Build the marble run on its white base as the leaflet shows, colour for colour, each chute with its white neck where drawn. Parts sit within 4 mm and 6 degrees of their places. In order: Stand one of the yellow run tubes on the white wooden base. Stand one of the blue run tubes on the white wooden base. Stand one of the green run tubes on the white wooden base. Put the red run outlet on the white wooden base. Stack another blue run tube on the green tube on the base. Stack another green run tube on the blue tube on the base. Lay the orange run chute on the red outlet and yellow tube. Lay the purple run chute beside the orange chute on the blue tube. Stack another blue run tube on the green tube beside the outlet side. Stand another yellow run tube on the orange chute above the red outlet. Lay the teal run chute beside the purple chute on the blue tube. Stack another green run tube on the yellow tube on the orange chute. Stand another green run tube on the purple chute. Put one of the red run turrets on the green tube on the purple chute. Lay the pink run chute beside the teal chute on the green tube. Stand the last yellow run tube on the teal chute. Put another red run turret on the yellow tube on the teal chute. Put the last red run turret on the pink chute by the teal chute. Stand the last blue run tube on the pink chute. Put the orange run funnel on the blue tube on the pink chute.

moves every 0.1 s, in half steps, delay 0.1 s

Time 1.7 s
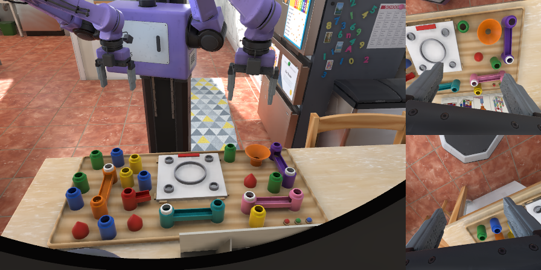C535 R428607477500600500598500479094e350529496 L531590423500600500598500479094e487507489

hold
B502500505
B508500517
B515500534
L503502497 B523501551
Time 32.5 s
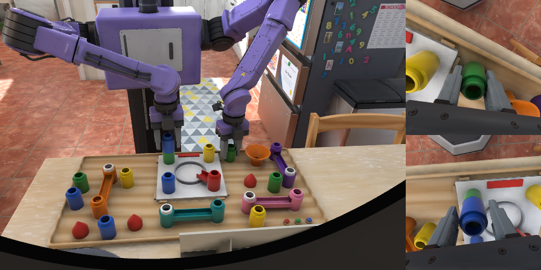C535 R473635432500600500598500520051e397547422 L523649439500600500593500537037e561529477

R495408496 L482410487500504500500
R488396492500502500500 L467400474500506500500
R463416470500504500500 L446406455500506500500e475470505
R435452443500506500500 L428422440500508500500e463480476
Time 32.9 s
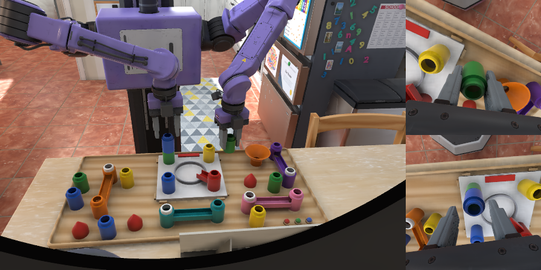C535 R472620431500600500598500519051e391540425 L520635437500600500594500535037e560523484

R417494425500508500500 L414442428502508501500e451490449
R411524417500508500487 L407460421502510501500e439498436
R411540419500508500500 L404474419502508501500e433506428
R413550424500508500500 L404484419499510502500e427514425
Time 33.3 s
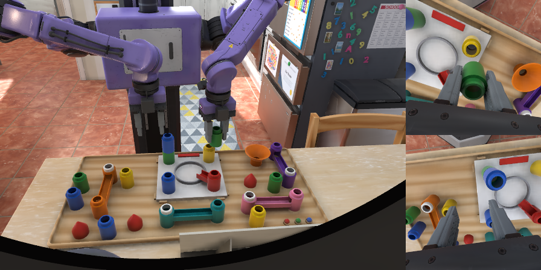C535 R459619419501600500599499515037e377541426 L506625425500600501595499530037e550522474

R414554425499510502500 L404496419499508502500e424522426
R416558426499510502500 L402504417499510502500e423530427
R419560426499510502500 L404514419499508502500e422540429
R425558431499508502500 L410522421497508500500e425546434
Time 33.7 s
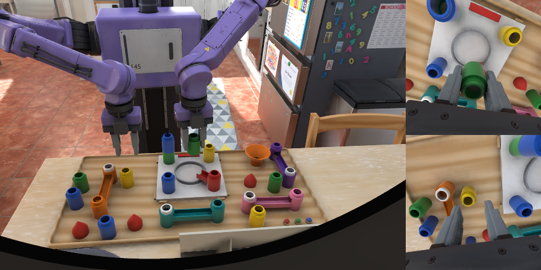C535 R444628406501600500600499510038e367546428 L489624411500600501597499525037e537527461

R435554441499508502500 L426530435497508500500
R449542452499506502500 L444534451497508500500
R467526471 L467526471
R485512487500502500500
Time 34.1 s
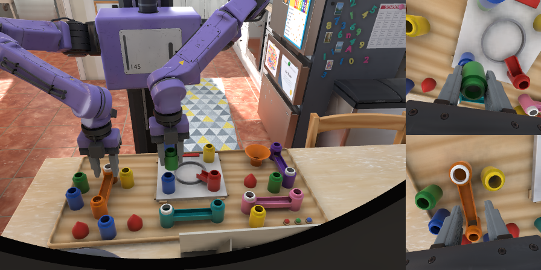C535 R433637396500600500600500505038e362550428 L477629401501600501598499520037e527534453

hold
hold
hold
hold
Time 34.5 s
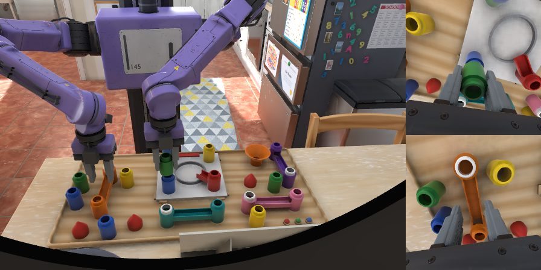C535 R432638395500600500600500505038e362551428 L476630400500600500598500520037e526534453

hold
R502508501 L503506500502500501500
R502520501 L504514498
R502538501 L504520498
R500550500 L503522497
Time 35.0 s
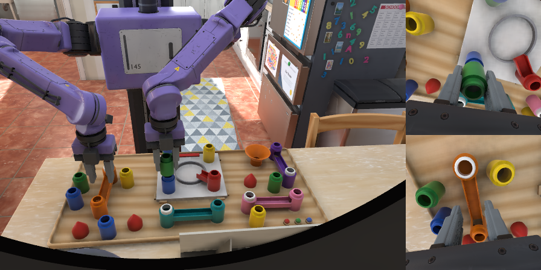C535 R432640395500600500600500505038e362552428 L476631399500600501598500520037e527535452

R500554500 L500522500
R500550500 L500522500
R500538500 L499518502
R500524500500502500463 L500512500500500500513
